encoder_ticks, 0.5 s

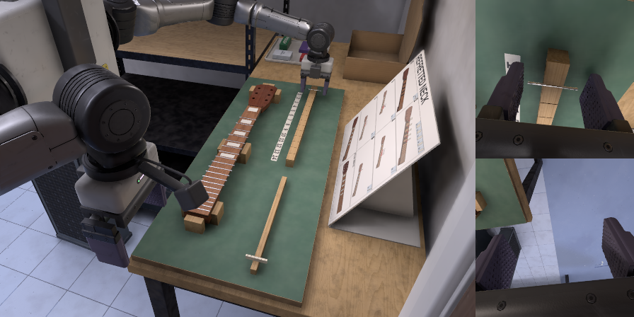R joints 117 68 -101 129 -74 94 -119, 380 -300 274, 0 0 -100, 0 -100 0, 94. L joints 71 68 -83 74 86 -78 -85, 524 567 51, 0 0 -100, 100 -3 0, 62. Torso joints 335. Base. Camera 606 -572 638, -23 75 -62, 96 29 -1
3376,2816,895,3513,1209,3119,692,94,2858,2816,1108,2884,3024,1156,1075,62,335,0,0,2048

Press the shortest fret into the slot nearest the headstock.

3376,2816,895,3514,1209,3119,692,94,2857,2818,1108,2885,3024,1157,1074,38,335,0,0,2048
